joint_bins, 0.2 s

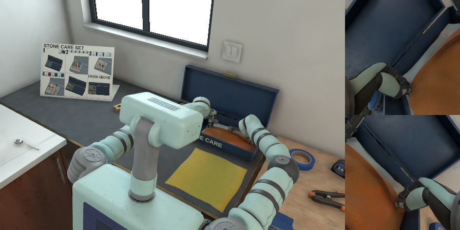R joints 102 36 -89 59 -132 59 -137, 744 -95 37, 14 0 -99, 99 2 14, 0, tips 13 33 105, 18 42 106, 4 40 105. L joints 84 28 -46 57 58 -78 66, 750 103 37, 14 0 -99, -99 -1 -14, 0, tips 14 -30 105, 18 -41 105, 4 -38 104. Torso joints 179. Base. Camera -280 -297 849, 70 42 -57, 54 -84 3

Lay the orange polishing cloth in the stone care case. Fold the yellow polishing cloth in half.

128 127 128 125 130 128 126 1 128 128 128 128 128 128 128 128 128 130 126 128 122 128 131 124 0 128 128 128 128 128 128 128 128 128 128 128 128 128
